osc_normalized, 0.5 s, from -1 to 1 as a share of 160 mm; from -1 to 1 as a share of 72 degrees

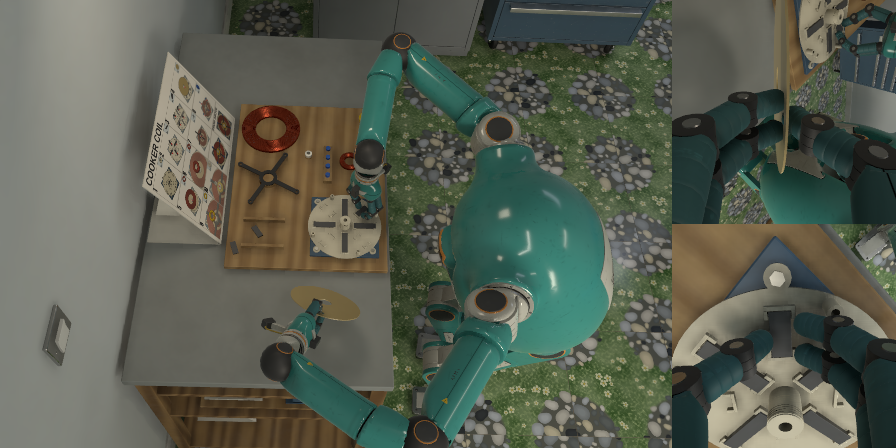R 378 -134 46, -1 1 -100, -79 61 2, 13, tips 0 -16 146, 12 14 147, -12 14 147. L 447 237 176, -21 -74 -64, -17 -62 77, 0, tips 0 7 145, 12 -7 146, -12 -6 146. Base. Camera 383 821 1552, 3 -51 -86, -99 -14 4

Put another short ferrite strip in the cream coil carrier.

[-0.015, -0.232, 0.161, 0.000, 0.000, 0.075, 0.68, 0.000, -0.018, -0.002, 0.000, 0.022, -0.001, 0.000, 0.022, 0.000, 0.000, 0.000, 0.000, 0.000, 0.000, 0.000, 1.00, 0.000, 0.000, 0.000, 0.000, 0.000, 0.000, 0.000, 0.000, 0.000, 0.000, 0.000, 0.000]
